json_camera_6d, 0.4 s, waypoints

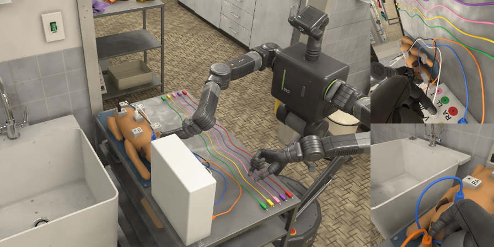R -84 131 1555, -32 94 12, -84 -33 43, 5, tips 16 32 124, 16 61 125, 6 44 69, -10 40 62, -21 39 56. L 245 186 1408, -73 68 -10, 47 38 -80, 10, tips 15 -29 124, 15 -64 125, 7 -44 74, -10 -40 66, -21 -39 59. Base. Camera 1141, 4 -80 -60
{"right": {"position": [-0.084, 0.131, 1.555], "rotation": [-0.441, -0.036, -0.897, -0.840, -0.335, 0.427], "gripper": 0.005, "thumb": [0.016, 0.032, 0.124], "index": [0.016, 0.061, 0.125], "middle": [0.006, 0.044, 0.069], "ring": [-0.010, 0.040, 0.062], "little": [-0.021, 0.039, 0.056]}, "left": {"position": [0.245, 0.186, 1.408], "rotation": [0.499, 0.630, 0.595, 0.468, 0.383, -0.797], "gripper": 0.010, "thumb": [0.015, -0.029, 0.124], "index": [0.015, -0.064, 0.125], "middle": [0.007, -0.044, 0.074], "ring": [-0.010, -0.040, 0.066], "little": [-0.021, -0.039, 0.059]}, "base": [0.000, 0.000, 0.000]}

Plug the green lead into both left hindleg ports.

{"right": {"position": [-0.077, 0.108, 1.555], "rotation": [-0.435, -0.022, -0.900, -0.845, -0.337, 0.416], "gripper": 0.015, "thumb": [0.015, 0.026, 0.124], "index": [0.015, 0.068, 0.125], "middle": [0.006, 0.044, 0.072], "ring": [-0.010, 0.040, 0.066], "little": [-0.021, 0.039, 0.059]}, "left": {"position": [0.248, 0.186, 1.408], "rotation": [0.279, 0.545, 0.790, 0.546, 0.587, -0.598], "gripper": 0.010, "thumb": [0.015, -0.029, 0.124], "index": [0.015, -0.065, 0.125], "middle": [0.007, -0.044, 0.074], "ring": [-0.010, -0.040, 0.066], "little": [-0.021, -0.039, 0.059]}, "base": [0.000, 0.000, 0.000]}
